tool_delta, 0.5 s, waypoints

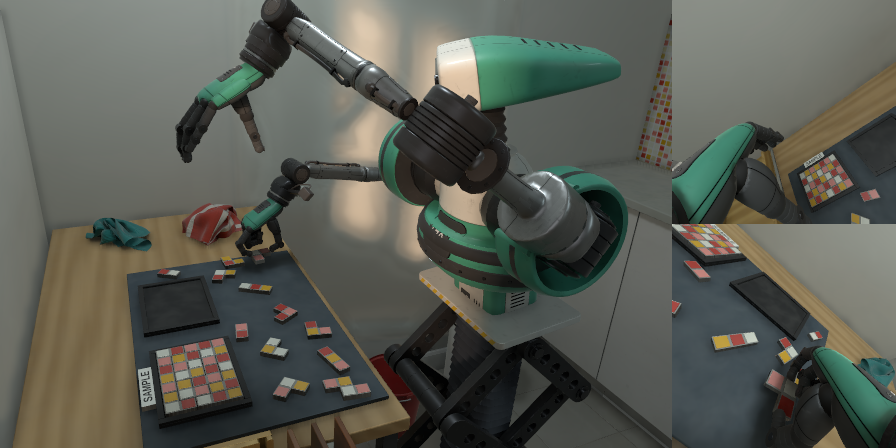R -169 604 1204, 2 100 -3, -88 1 -47, 27, tips 16 18 107, 17 76 108, 6 44 67, -10 41 60, -21 40 55. L -175 240 854, 0 100 0, 92 0 38, 96, tips 15 12 123, 21 -106 124, 4 -106 125, -13 -107 122, -28 -104 102. Base. Camera 648, 1 39 92, 100 -2 0

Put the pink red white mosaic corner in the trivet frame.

R510612494499504506486t500510497i501489496m500501496r499502497l500501497 L500499501500500500500 B500500500
